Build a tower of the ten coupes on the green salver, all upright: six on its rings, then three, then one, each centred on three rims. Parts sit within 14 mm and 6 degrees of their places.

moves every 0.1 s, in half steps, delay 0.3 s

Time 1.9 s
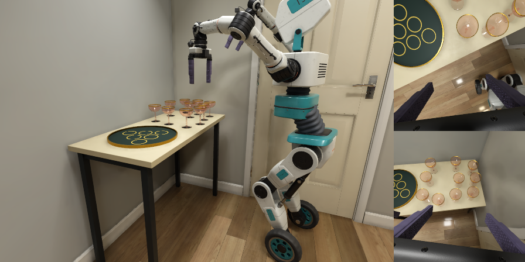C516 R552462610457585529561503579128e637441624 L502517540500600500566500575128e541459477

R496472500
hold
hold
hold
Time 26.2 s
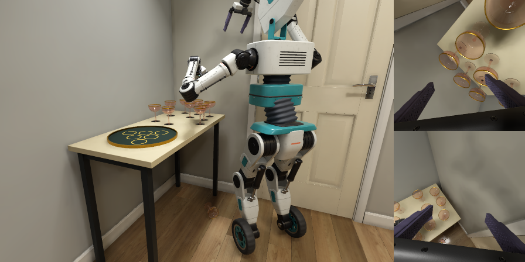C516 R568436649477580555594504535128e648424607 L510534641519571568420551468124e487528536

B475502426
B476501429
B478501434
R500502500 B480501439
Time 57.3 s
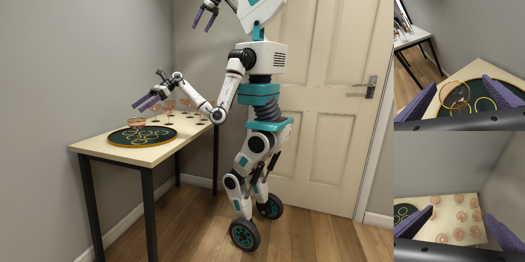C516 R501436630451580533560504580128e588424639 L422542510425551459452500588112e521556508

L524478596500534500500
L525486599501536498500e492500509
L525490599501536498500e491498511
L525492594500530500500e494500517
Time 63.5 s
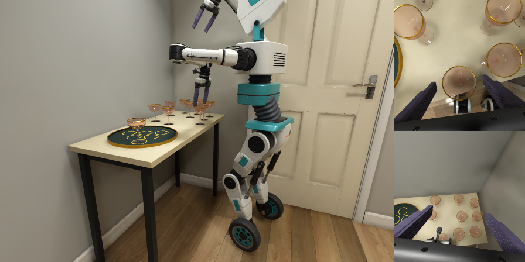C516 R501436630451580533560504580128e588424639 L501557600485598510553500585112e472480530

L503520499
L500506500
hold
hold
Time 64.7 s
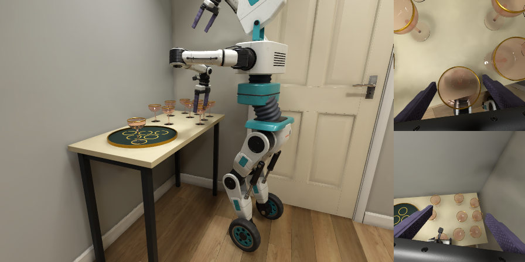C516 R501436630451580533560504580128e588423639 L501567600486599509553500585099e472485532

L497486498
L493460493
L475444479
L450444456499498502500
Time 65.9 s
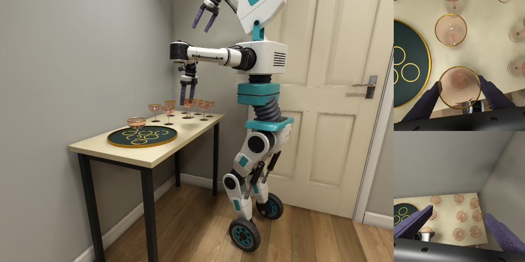C516 R501436630451580533560504580128e588423639 L475552578485599508549500587088e479481496

L418498428500494500500
L418498431499494502500
L417498433499494502500
L416500430499494502500
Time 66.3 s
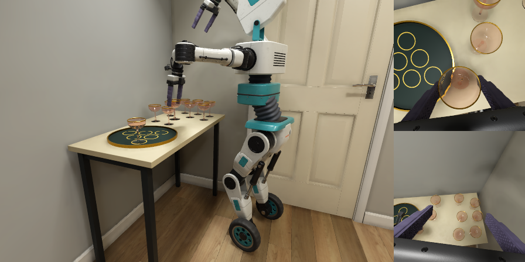C516 R501436630451580533560504580128e588423639 L459551565485599508546500589088e485483486

L416500430499494502500
L418498431499494502500
L418498431499494502500
L416500430499494502500
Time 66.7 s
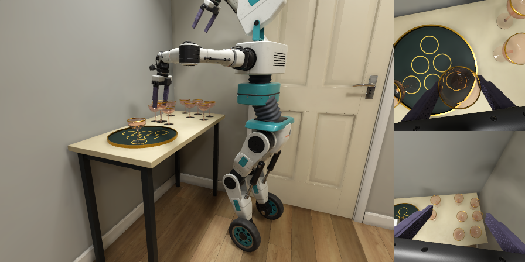C516 R501436630451580533560504580128e588423639 L440551549485599507542500591088e489485480

L420500432
Re500502500 L425500438499496502500e486492517
L442508453e486494517
L466514476e492500512
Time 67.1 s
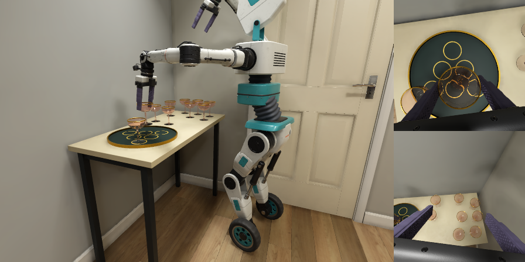C516 R501436630451580533560504580128e588423639 L420551532485599506538500593088e488485481

L486518489e496502507
Le499500502
hold
hold
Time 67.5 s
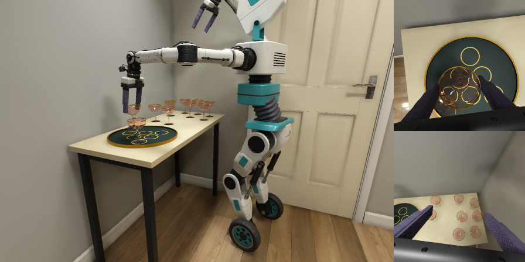C516 R501436630451580533560504580128e588424639 L409553523484599506537500593088e486485483

hold
hold
L500518500
L500538500
L500544500
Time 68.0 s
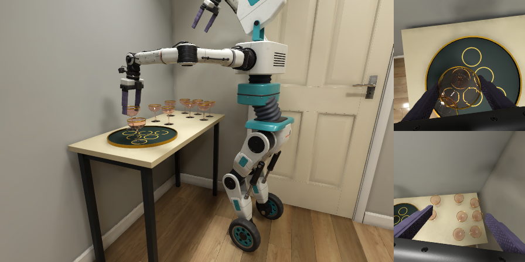C516 R501436630451580533560504580128e588424639 L409554523484599506537501593088e486485484

L501538498
L501528498
L500520500
L500512500
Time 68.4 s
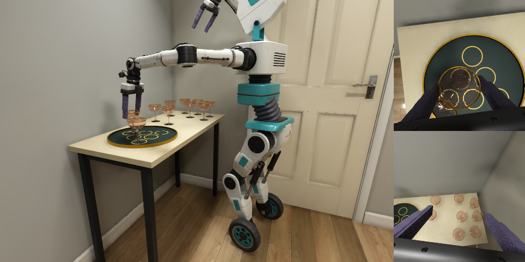C516 R501436630451580533560504580128e588424639 L409561523484599506537501593088e486486484

L500506500
hold
hold
hold
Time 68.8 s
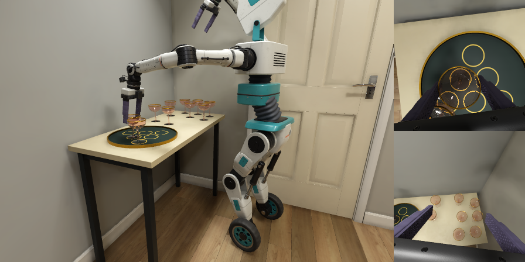C516 R501436630451580533560504580128e588424639 L409566523484599506537501593088e485487485

L500502500500500500524
hold
hold
hold
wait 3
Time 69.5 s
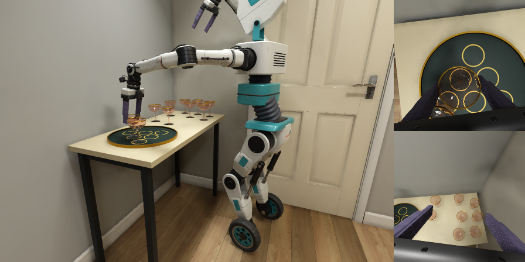C516 R501436630451580533560504580128e588424639 L409566522484599506537500593090e485487485

hold
L500474500
L502446504
L512428522501498503500
L523426546501496503500
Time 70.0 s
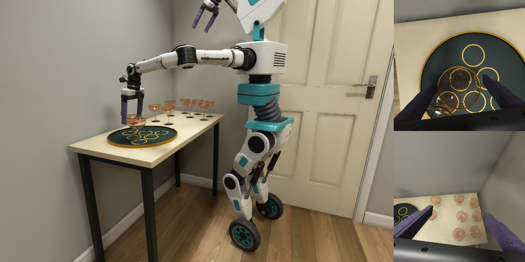C516 R501436630451580533560504580128e588424639 L409564523484599506537500593112e486487484

L532448568501496506500
L540474587503494507500
L542490593504494509500e494490510
Re500500500 L544498595504494509500e489488517
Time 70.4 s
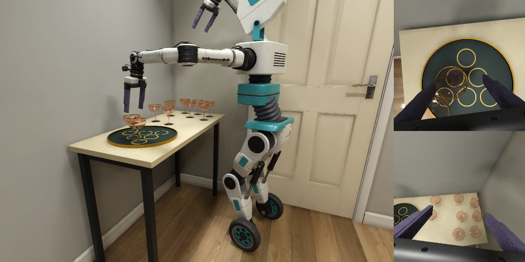C516 R501436630451580533560504580128e588424639 L412550530482598506535501594112e487485483

L546500596504492509500
L544500595504492509500
L544500595505492510500
L544502595505492510500
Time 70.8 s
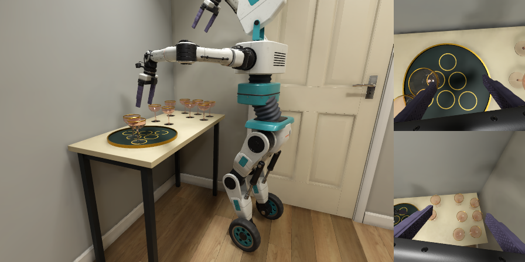C516 R501436630451580533560504580128e588423639 L422549550474596507530501595112e485483485

L544502595504492509500
L544504595504492509500e473486565
L544506595504492509500
L542506593504494509500
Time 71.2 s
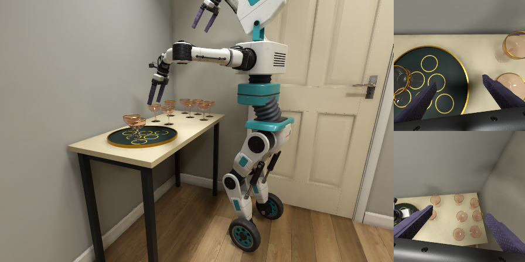C516 R501436630451580533560504580128e588424639 L433549573465593507523501597112e479482497

L541512585503496507500
L534518574504496505500
L521526544
L509528520502500501500
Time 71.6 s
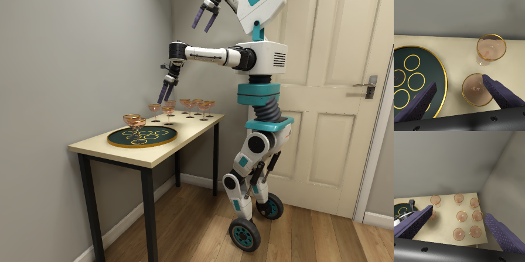C516 R501436630451580533560504580128e588424639 L441550592458591507519501598112e474480510

L503518507
hold
L501500498500500500500
hold
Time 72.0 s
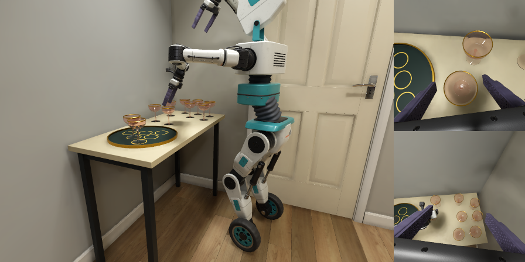C516 R501436630451580533560504580128e588424639 L445555600457590508517500599112e472482521

L500504500
L500530500e500506504
L501556498e498516506
L499554497
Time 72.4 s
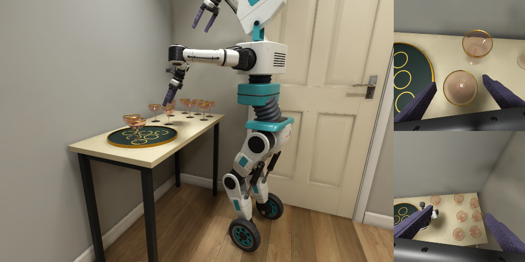C516 R501436630451580533560504580128e588424639 L446556600457590508517500599112e472483521

L500538500
L500520500
hold
hold
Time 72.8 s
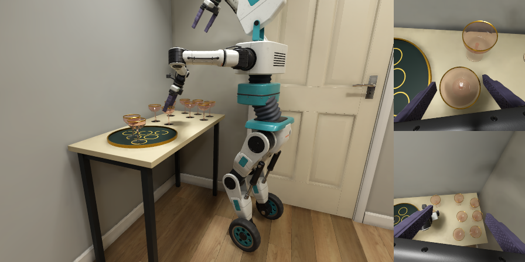C516 R501436630451580533560504580128e588424639 L446566600457590507517500599112e472486522

hold
L500498500500500500472
hold
L500500500
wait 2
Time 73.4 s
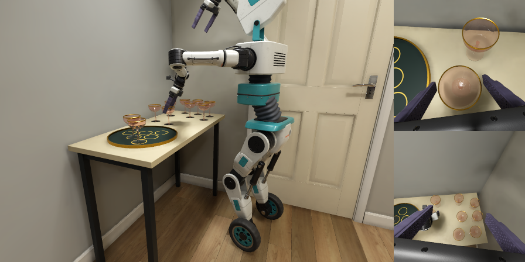C516 R501436630451580533560504580128e588424639 L446567600457590508517500599112e472487522

hold
L499488497500500500494
L498464492
L494448472500494500500
L488446440500486500500
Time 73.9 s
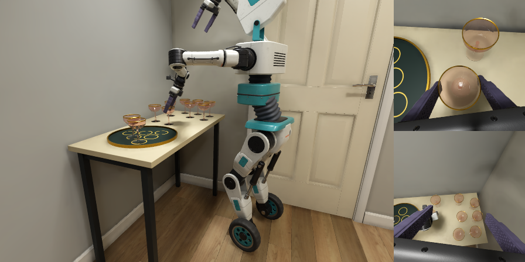C516 R501436630451580533560504580128e588424639 L446567600457590507517500599090e472486522

L484454417500482500500e514480430
L483468404500478500500
L482480398498472499500
L480486397498470499500
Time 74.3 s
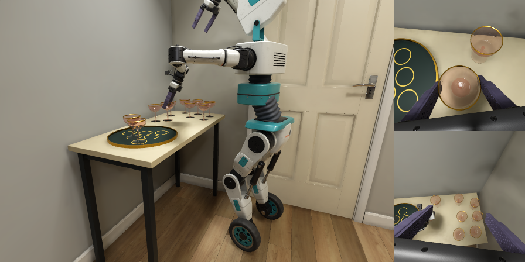C516 R501436630451580533560504580128e588424639 L444558593456590505512500599090e473483515

L482488398500468500500
L483492397499468502500
L483494397499468502500
L481496396500468500500
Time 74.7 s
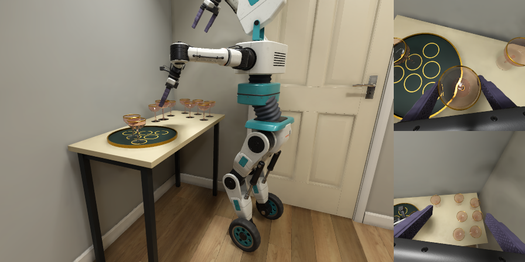C516 R501436630451580533560504580128e588423639 L440552571457590497492500600090e478482499

L481498396498470499500
L482498398498472499500
L483500404499474502500
L486502410499478502500
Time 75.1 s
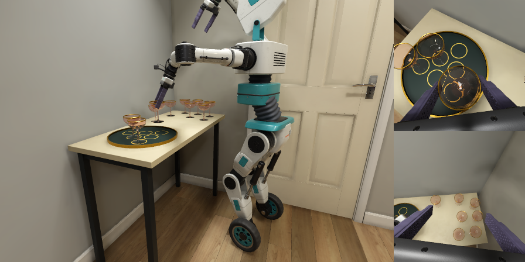C516 R501436630451580533560504580128e588423639 L436551548458590487468499595090e485484485

L491508433498486499500
L495518463498492499500
L497518486
hold
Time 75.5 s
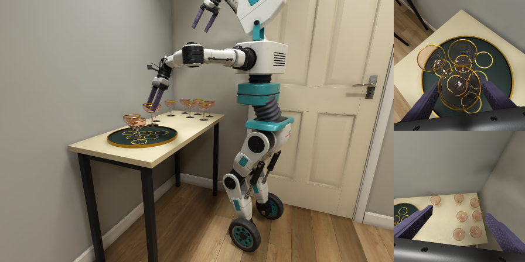C516 R501436630451580533560504580128e588423639 L432551524462590478449500586090e495487473

hold
hold
L501518503
L501538503
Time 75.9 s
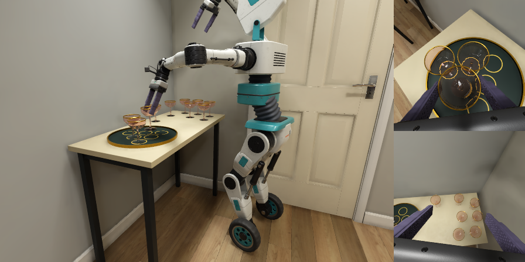C516 R501436630451580533560504580128e588423639 L431554521463590476447501585090e495487473

L502542501
L501536498
L501528498
L500518500
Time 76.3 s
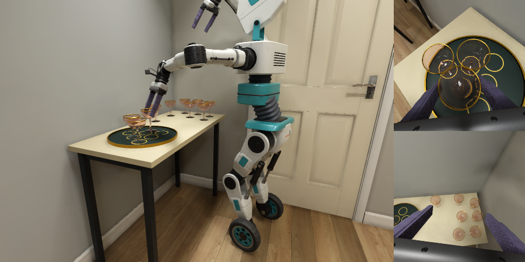C516 R501436630451580533560504580128e588423639 L432558522463590476448501585090e494487474

L499510502
L501506503
L502502501
hold
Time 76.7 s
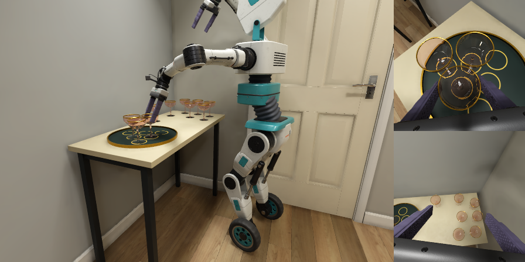C516 R501436630451580533560504580128e588423639 L432565521463590476448501585090e494487474

hold
L500502500501500498522
hold
hold
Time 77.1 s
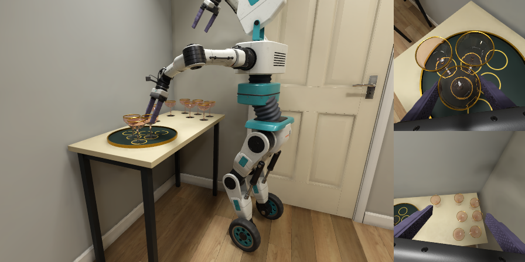C516 R501436630451580533560504580128e588423639 L432566521462590476447500585090e494487474

hold
hold
L500500500
hold
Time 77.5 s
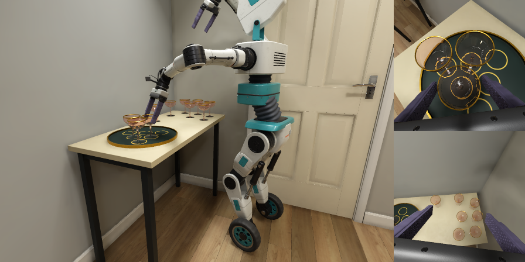C516 R501436630451580533560504580128e588423639 L432566521463590477448500585112e494488474

hold
L500472500
L504442505500502500500
L519436526500508500500
L536446551500512500500
L550468574499518497500
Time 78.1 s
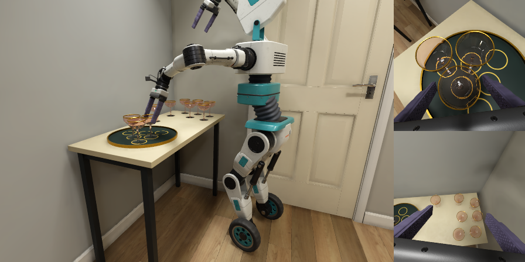C516 R501436630451580533560504580128e588423639 L432564521463590477448500585112e494487474

L557488589499524497500
Re500502500 L561500594499526497500e465488540
L564502593500528496500
L563500595500532496500
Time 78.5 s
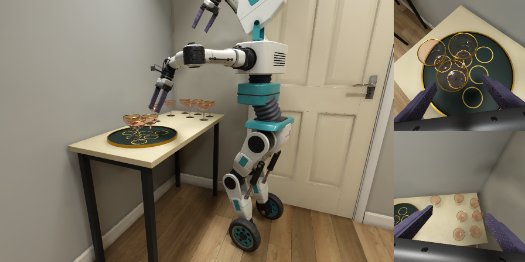C516 R501436630451580533560504580128e588423639 L439552532461590480456501590112e493486475

L563502595499534494500
L563502595499534494500e463482566
L565502596500536496500
L565500596502536494500
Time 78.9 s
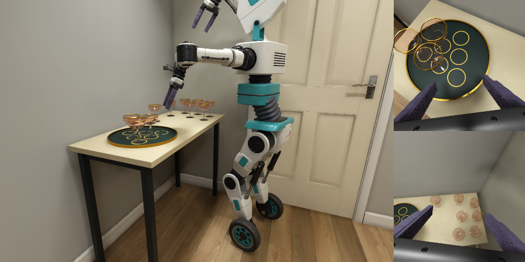C516 R501436630451580533560504580128e588424639 L453552553460591489477502597112e485484486

L566500594502536494500
L564502593500536496500
L563502595500536496500e482488588
L565500596500536496500e486490588
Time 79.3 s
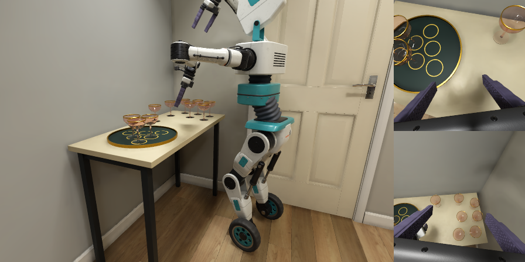C516 R501436630451580533560504580128e588424639 L467552574461592499504503600112e477481502

L566500594500536496500e492492587
L566502594502534494500e500496590
L564502593500532496500e506496591
L567502592500530496500
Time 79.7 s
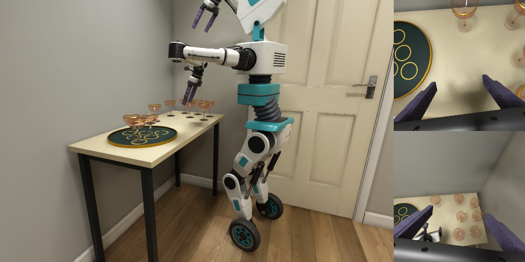C516 R501436630451580533560504580128e588424639 L483552597466594510534503594112e472479527

L565500591500526496500
L561502586500524496500
L555506578502520497500
L535512553503512499500e518504550
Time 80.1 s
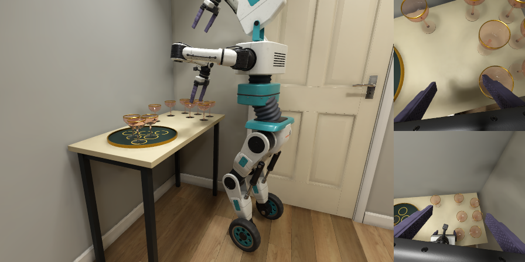C516 R501436630451580533560504580128e588424639 L498553618472595516555502583112e475479548

L517518525502506501500
L506514509
L502506501501500498500
hold
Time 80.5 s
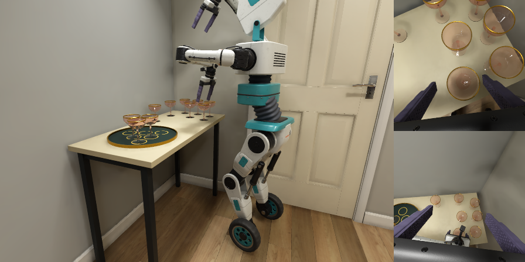C516 R501436630451580533560504580128e588424639 L508555632476595520565501576112e479480560

hold
L497530501
L497556501
L497554501
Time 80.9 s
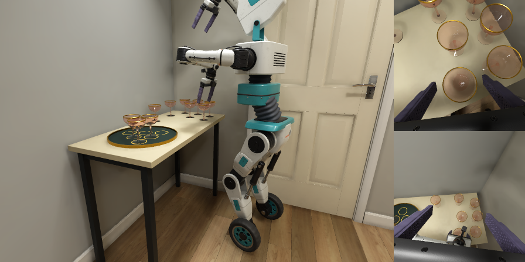C516 R501436630451580533560504580128e588424639 L509556632476595520565500576112e479481560

L498538499
L500518500
hold
L500500500
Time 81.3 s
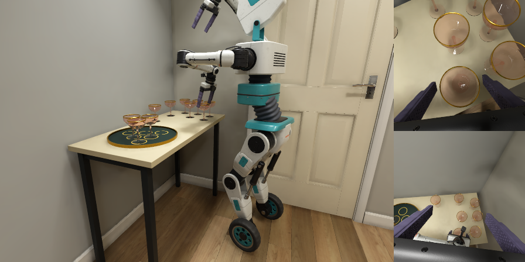C516 R501436630451580533560504580128e588424639 L508566633476595520565500576112e479487561

hold
L501500498500500500472
hold
L500500500
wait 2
